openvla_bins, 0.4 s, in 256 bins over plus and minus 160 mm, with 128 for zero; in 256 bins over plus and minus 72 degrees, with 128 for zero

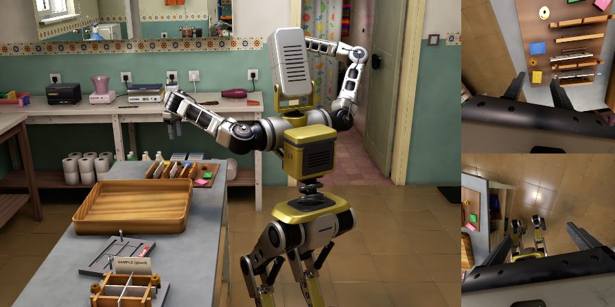R 273 -297 2100, 3 94 35, 90 -18 40, 110. L -254 -86 2150, 4 94 35, -45 33 -83, 52. Base. Camera 831, -3 -94 -35

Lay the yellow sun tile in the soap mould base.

128 128 128 128 128 128 255 88 174 159 128 114 123 120 128 128 128
